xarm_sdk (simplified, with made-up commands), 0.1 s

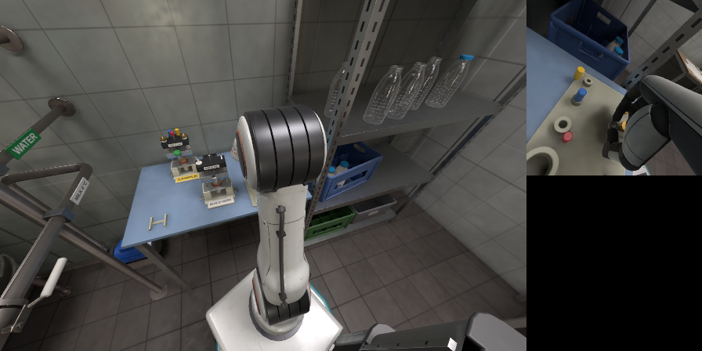R 393 -306 827, 0 0 -100, -48 -88 0, 6, tips 24 47 154, 26 84 156, 9 63 92, -14 59 82, -31 58 74. Base. Camera 3 103 1461, 54 -46 -70, -65 -76 0
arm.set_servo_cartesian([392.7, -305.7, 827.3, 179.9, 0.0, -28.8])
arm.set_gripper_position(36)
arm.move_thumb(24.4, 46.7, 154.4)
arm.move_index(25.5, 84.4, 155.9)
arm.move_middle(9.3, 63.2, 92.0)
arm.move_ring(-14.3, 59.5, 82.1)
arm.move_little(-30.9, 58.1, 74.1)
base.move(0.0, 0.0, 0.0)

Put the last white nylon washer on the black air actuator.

arm.set_servo_cartesian([398.9, -299.0, 861.8, 179.9, 0.1, -26.8])
arm.set_gripper_position(0)
arm.move_thumb(24.6, 49.3, 153.1)
arm.move_index(26.0, 82.2, 154.9)
arm.move_middle(9.4, 63.3, 92.0)
arm.move_ring(-14.6, 59.7, 82.0)
arm.move_little(-30.4, 58.1, 73.9)
base.move(0.0, 0.1, 0.0)
